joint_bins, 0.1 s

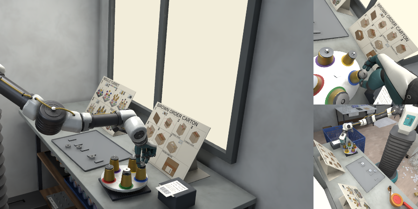R joints 15 59 57 78 -56 -40, 412 -659 134, -1 0 -100, 100 8 -1, 34, tips 15 22 124, 23 71 125, 6 72 126, -10 41 66, -21 40 59. Torso joints 438. Base. Camera -703 -1317 827, 84 45 -31, 49 -87 7

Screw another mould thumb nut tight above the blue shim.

130 127 126 128 126 126 91 128 128 128 128 128 128 128 128 128 128 128 128 128 128 128 128 128 128 128
